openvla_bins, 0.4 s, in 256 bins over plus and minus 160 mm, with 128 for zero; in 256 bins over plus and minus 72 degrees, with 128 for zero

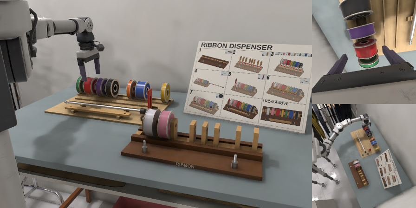R -301 -136 1227, 5 92 40, -34 39 -86, 104. Base. Camera 383, -2 -94 -33

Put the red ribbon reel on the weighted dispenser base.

127 152 135 129 128 128 241 128 128 128
